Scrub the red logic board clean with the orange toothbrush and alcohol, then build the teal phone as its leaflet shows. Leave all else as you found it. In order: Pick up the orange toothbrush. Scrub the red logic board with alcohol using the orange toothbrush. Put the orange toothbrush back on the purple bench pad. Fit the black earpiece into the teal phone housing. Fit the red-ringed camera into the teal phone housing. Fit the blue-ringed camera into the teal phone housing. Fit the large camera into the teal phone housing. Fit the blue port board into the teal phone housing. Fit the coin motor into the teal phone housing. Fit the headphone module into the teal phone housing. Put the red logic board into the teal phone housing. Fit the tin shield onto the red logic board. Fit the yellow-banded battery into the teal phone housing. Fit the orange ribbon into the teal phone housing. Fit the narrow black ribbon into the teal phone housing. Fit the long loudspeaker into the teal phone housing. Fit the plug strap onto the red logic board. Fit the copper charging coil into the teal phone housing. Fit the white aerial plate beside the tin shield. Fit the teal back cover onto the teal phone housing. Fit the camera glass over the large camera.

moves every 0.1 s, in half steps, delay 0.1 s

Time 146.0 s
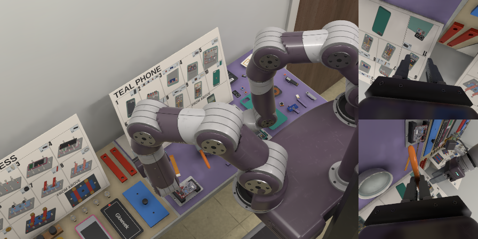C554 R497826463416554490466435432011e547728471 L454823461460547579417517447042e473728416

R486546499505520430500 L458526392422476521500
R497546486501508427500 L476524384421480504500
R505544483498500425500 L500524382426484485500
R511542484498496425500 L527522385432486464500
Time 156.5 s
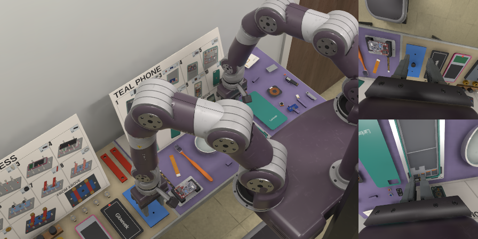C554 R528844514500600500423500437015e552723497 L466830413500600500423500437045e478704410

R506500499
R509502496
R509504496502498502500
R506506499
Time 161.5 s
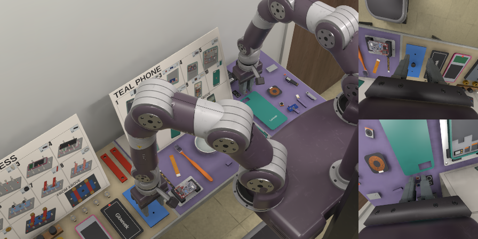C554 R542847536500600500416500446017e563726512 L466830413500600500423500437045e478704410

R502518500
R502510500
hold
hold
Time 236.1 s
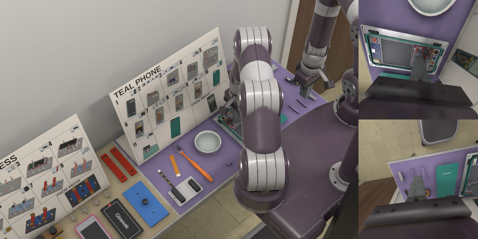C554 R589830516499600500423499436000e593703506 L534846501500600499436500577000e535725472

L499498494
hold
L501498496
L502500498
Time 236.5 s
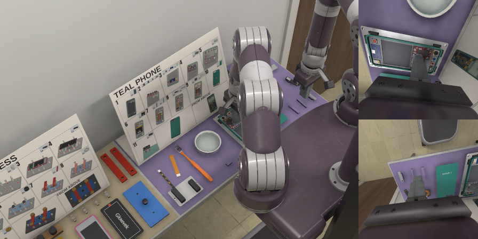C554 R589830516499600500423499436000e593703506 L533846501500600499436500577000e534725472

hold
hold
L500500498
L500502498
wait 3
R492490514500500500510 L499482496
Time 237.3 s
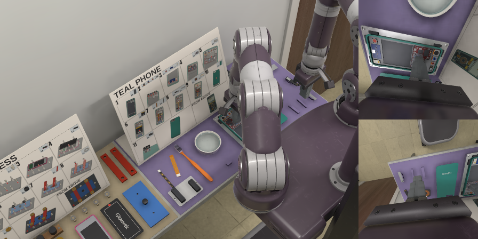C554 R589830516499600500423499436000e593703506 L534847501500600499436500577000e534725472

R485484531500502500517 L497464493
R483494538 L490464481502490500500
R481504538500502500500 L484476468500478500500
R481506540500504500500 L481484461500472500500
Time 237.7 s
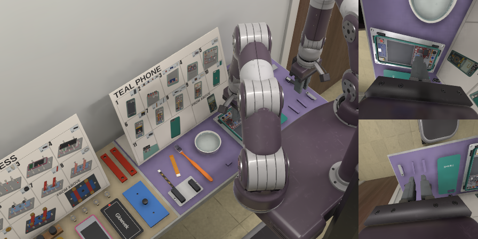C554 R586829523499600499423499437017e591702512 L532841498500600500432500574000e534720470

R481506542 L479486461500472500500
R477510549502502500512 L475484454500466500500
R470514567502504500500 L466484437500454500500
R462518582502506498513 L457482423500444500500
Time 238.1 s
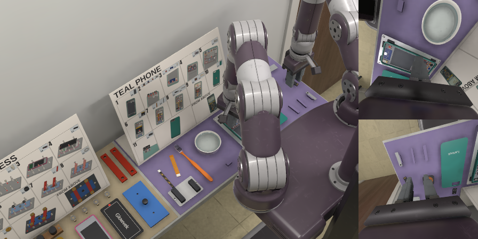C554 R582832533499600499421498439029e587704520 L527837489500600501416500555000e530715466

R458520591502506498500 L451482413498438500500
R456522594502506500512 L451482409498436498500
R457522596502504502500 L450482408500434500500
R461526585502504502500e493536516 L448480408500434500500e453478446
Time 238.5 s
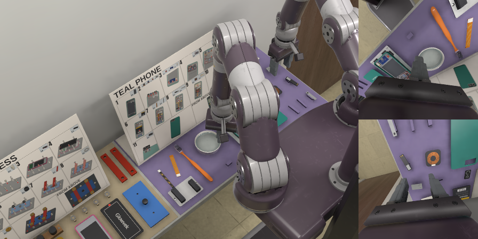C554 R573837553500600499418500442054e584714525 L517834471500600500401500511000e522708459

R473532554e492532510 L448480406498434500500e456482429
R486534523e493526507 L450482406498432500500e461484420
R495522507e495520505 L450484406498432500500e463486421
L455486411498438500500e463488434
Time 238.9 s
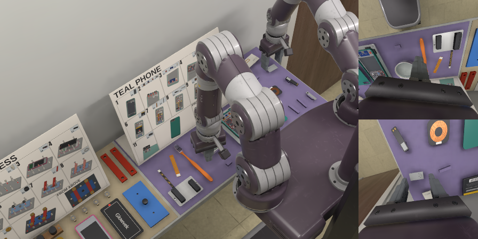C554 R568843563500600499418500443054e581725530 L506829452500600500408500461000e513703444

Re500502502 L468500435498456500500e471500454
L481510461498474500500e481512477
Re500500500 L490508481e490510490
L497502494e498504498
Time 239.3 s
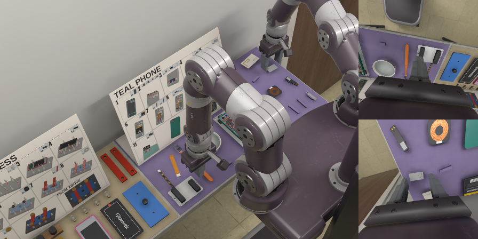C554 R568844563500600500418500443054e581726530 L500830440500600500423500437000e507703433

hold
hold
hold
hold
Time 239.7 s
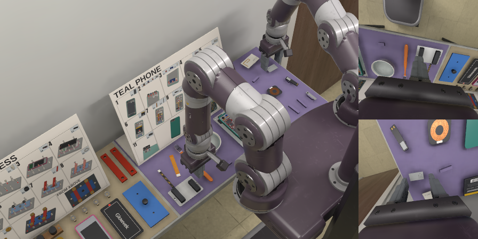C554 R568844563500600500418500443054e581726530 L500830440500600499423500437000e507703432

R500496498
R498496498
hold
hold
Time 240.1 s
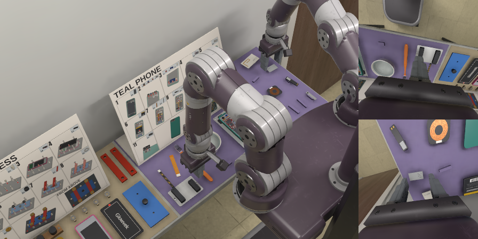C554 R567844563500600500418500443054e581726530 L500830440500600499423500437000e507703432

hold
R507504497500502500493
R513510495
R510514498
R504514499
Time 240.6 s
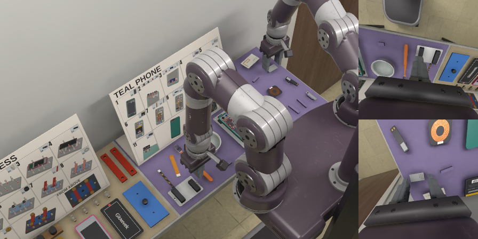C554 R569845563500600500417500444047e582727530 L500830440500600499423500437000e508703431

R500514498
R499514496
hold
R502500500
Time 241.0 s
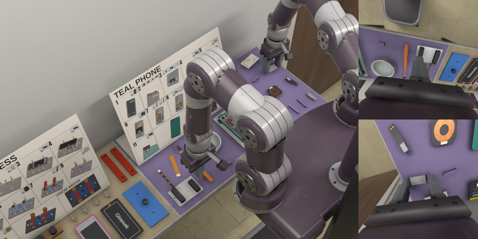C554 R569848563500600500417499444047e582730531 L500830440500600499423500437000e508703431

hold
hold
R500498498
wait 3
R500498498500500500496
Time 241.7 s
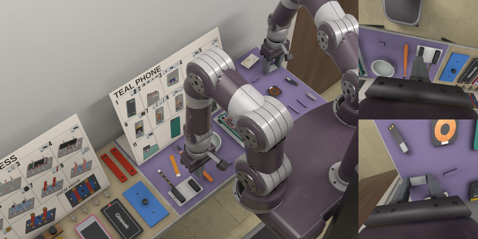C554 R569849563500600500417500444047e582730531 L500830440500600499423500437000e508703431

hold
R500498498500500500496
hold
R502498498500500500496
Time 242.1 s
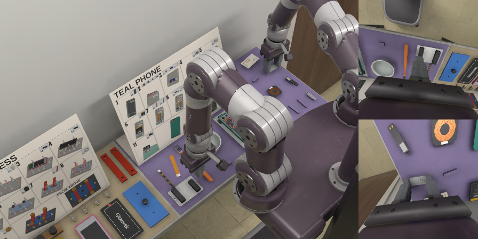C554 R569849563500600500417500444039e582730531 L500830440500600499423500437000e508703431

hold
R502486498502500500496
R500466498
R488462478
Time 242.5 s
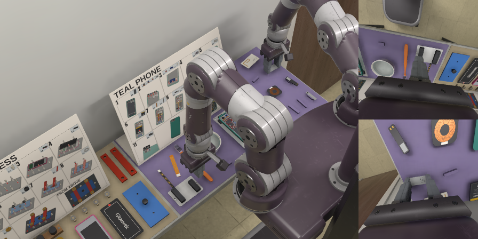C554 R569848563500600500417500444038e582729531 L500830440500600499423500437000e508703431

R467474443498498500500
R452486417
R445492411500496500505
R444496409500496500500
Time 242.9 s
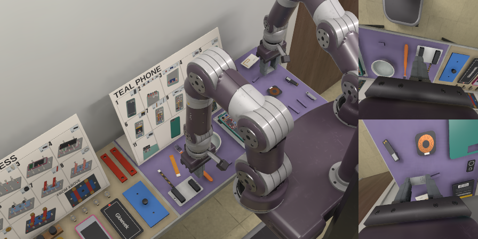C554 R563842553500600500418500443038e576721526 L500830440500600499423499437000e508703431

R446498408498496500500
R446498408498496500500
R446496408498494500500
R446498408
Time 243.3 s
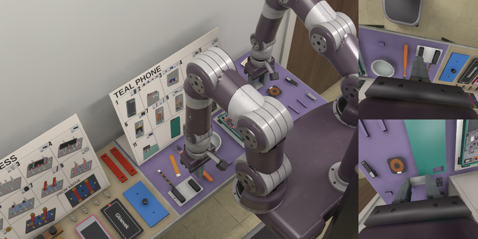C554 R551842534500600501419500441038e564717516 L500830440500600499422500437000e508703431

R447498410498496500500
R447498410498496500500
R447498412500496500500
R456502427500496500500
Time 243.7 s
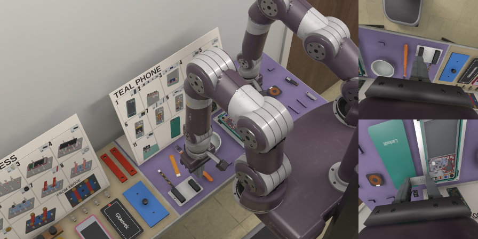C554 R539841514500600500421500438038e553716503 L500830440500600499423500437000e508703431

R470512451
R485514474
R496508491
hold
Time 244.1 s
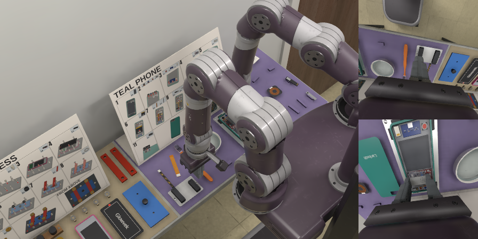C554 R532843503500600500423501437038e546718494 L500830440500600499422500437000e508703431

hold
hold
hold
hold
hold
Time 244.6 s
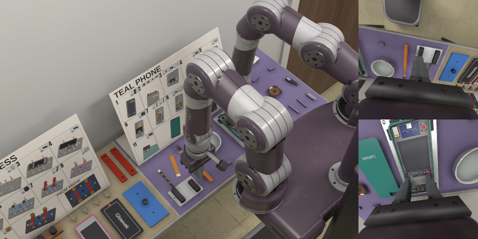C554 R532844503500600500423500437038e546718494 L500830440500600499423500437000e508703431

R502500500
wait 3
R506500499500498502500
R508502499
R506504499
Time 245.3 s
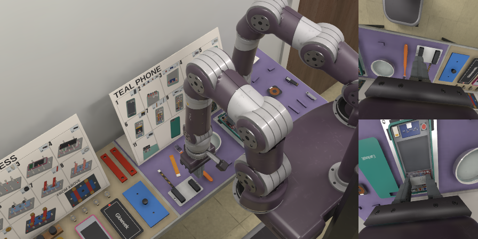C554 R532844503500600500423500436038e546718495 L500830440500600499423500437000e508703431

R504504499
hold
R502500500
hold
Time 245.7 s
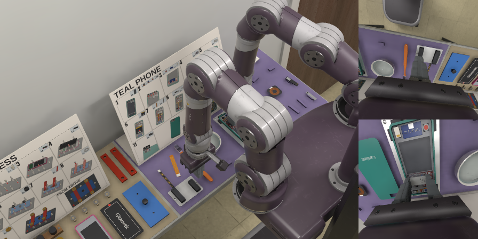C554 R533845503499600500423500436038e546719495 L500830440500600499423500437000e508703431

hold
hold
R502498500502500500510
R502498500502500500505
hold
